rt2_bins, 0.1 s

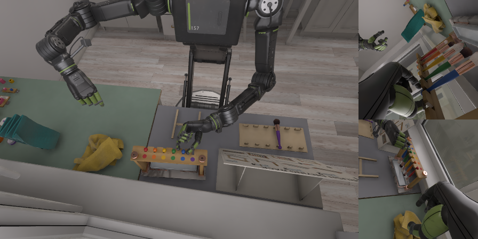R 474 -370 293, 0 0 -100, 62 78 1, 22, tips 15 21 124, 15 72 125, 7 44 74, -10 40 66, -21 39 60. L 584 -16 206, 97 -23 0, 23 97 -1, 12, tips 15 -28 124, 15 -66 125, 6 -44 74, -10 -40 66, -22 -39 60. Base. Camera 819 71 871, -46 -17 -87, -20 98 -8

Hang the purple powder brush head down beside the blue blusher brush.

0 128 128 128 128 128 128 197 128 128 128 128 128 128 128 128 128 128 128 128 128 128 128 126 129 129 128 128 128 225 128 128 128 128 128 128 128 128 128 128 128 128 128 128 128 128 128 128
